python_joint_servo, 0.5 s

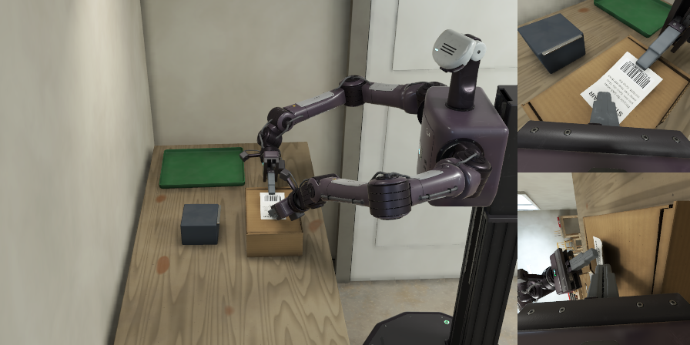R joints 78 43 -88 74 -42 48 -48, 580 -65 113, -5 91 -42, 5 -42 -91, 0. L joints 105 42 -122 110 -19 -15 -73, 574 30 100, 55 -52 -65, -69 -73 0, 0. Torso joints 653. Base. Camera 555 1724 1241, 3 -86 -51, -100 -3 -1
right.servo_j([1.359, 0.748, -1.537, 1.294, -0.732, 0.843, -0.834])
right.gripper.move(0.000)
left.servo_j([1.831, 0.736, -2.132, 1.923, -0.325, -0.259, -1.277])
left.gripper.move(0.000)
torso.move(0.653)
base.move(0.000, 0.000, 0.000)

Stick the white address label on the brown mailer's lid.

right.servo_j([1.362, 0.746, -1.538, 1.294, -0.736, 0.839, -0.833])
right.gripper.move(0.014)
left.servo_j([1.827, 0.732, -2.136, 1.918, -0.330, -0.254, -1.277])
